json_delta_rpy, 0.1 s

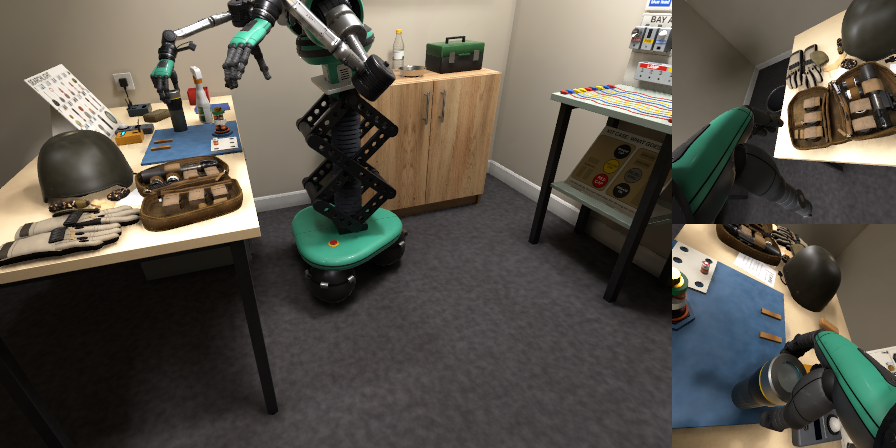R 625 -142 890, 0 1 -100, 38 93 1, 76, tips 15 1 125, 23 92 126, 7 92 125, -10 40 63, -21 39 56. L 346 478 1031, 0 1 -100, -85 -53 -1, 96, tips 15 12 123, 21 -106 124, 4 -106 125, -12 -107 122, -28 -104 102. Base. Camera 388 1541 1207, -19 -84 -51, -97 25 -5

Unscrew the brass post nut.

{"right": {"position": {"x": 0.0, "y": -0.6, "z": 14.3}, "rotation": {"roll": 0.0, "pitch": 0.1, "yaw": -1.0}, "grip": 0.80}}
